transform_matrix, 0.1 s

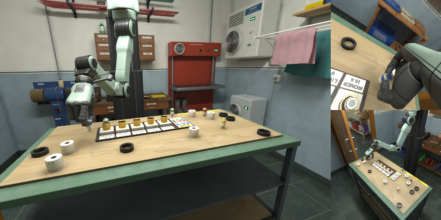R 597 -225 83, 1 0 -100, 98 -22 1, 7, tips 23 37 128, 24 73 131, 8 53 81, -13 49 73. Base. Camera 1236 -121 300, -91 31 -27, 32 95 -2
matrix: 0.220 0.976 0.006 0.597 0.976 -0.220 -0.001 -0.225 0.000 0.006 -1.000 0.083; gripper: 0.007; thumb: 0.023 0.037 0.128; index: 0.024 0.073 0.131; middle: 0.008 0.053 0.081; ring: -0.013 0.049 0.073
base: 0.000 0.000 0.000

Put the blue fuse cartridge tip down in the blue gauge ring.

matrix: 0.160 0.987 -0.002 0.590 0.987 -0.160 -0.003 -0.179 -0.003 -0.002 -1.000 0.104; gripper: 0.000; thumb: 0.023 0.041 0.126; index: 0.025 0.067 0.128; middle: 0.008 0.053 0.077; ring: -0.013 0.050 0.070
